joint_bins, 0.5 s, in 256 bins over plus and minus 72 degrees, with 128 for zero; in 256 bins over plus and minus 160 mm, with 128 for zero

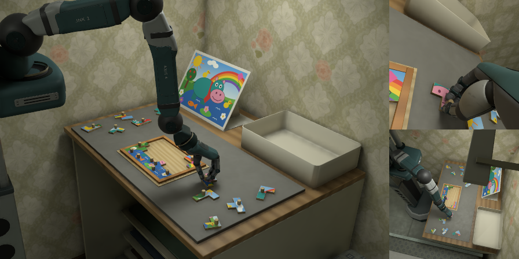R joints 25 69 106 -32 1, 530 -203 38, 1 0 -100, 90 -43 0, 4, tips 15 37 125, 21 57 126, 4 55 126. Torso joints 808. Camera -152 -1271 850, 46 77 -45, 86 -50 2

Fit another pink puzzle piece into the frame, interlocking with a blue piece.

120 113 152 119 127 0 128 128 128 128 128 128 128 127 128 128
